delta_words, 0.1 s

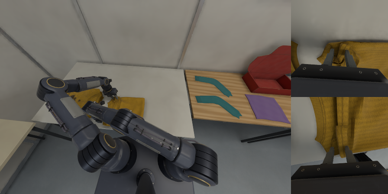R -306 755 273, 16 99 -2, 98 -16 -11, 32. L -283 755 495, 15 99 -1, 98 -16 -11, 32. Base. Head 6 56. Camera 795, 0 83 56, 100 0 0

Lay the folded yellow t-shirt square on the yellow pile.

R left 7 up 1 tipleft 2 open 1 L left 7 up 1 away 1 tipleft 1 B500500500
